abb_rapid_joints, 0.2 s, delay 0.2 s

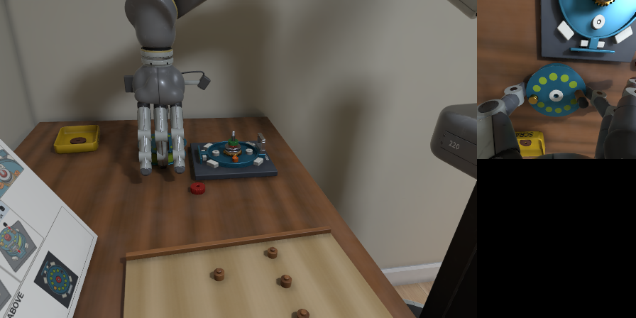R joints 65 56 46 84 -63 69 -111, 569 -375 823, 0 0 -100, 12 99 0, 101, tips 0 -65 176, 30 125 157, 0 59 178, -30 124 157. Torso joints 698. Base. Camera 639 310 1143, -30 -84 -46, -95 32 5
MoveAbsJ [65.4,55.9,46.1,84.1,-63.2,69.3,-110.8], vmax, fine, tool0;
g_MoveTo 100.7;
Set_thumb [0.0,-65.3,175.7];
Set_index [30.3,124.8,157.0];
Set_middle [0.0,58.7,177.7];
Set_ring [-30.3,124.5,157.2];
Set_torso [697.5];
Set_base [0.0,0.0,0.0];

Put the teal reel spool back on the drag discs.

MoveAbsJ [65.5,55.8,46.1,84.2,-63.3,69.2,-110.7], vmax, fine, tool0;
g_MoveTo 75.1;
Set_thumb [0.0,-58.5,175.7];
Set_index [30.3,124.8,157.2];
Set_middle [0.0,49.5,177.6];
Set_ring [-30.3,124.4,157.3];
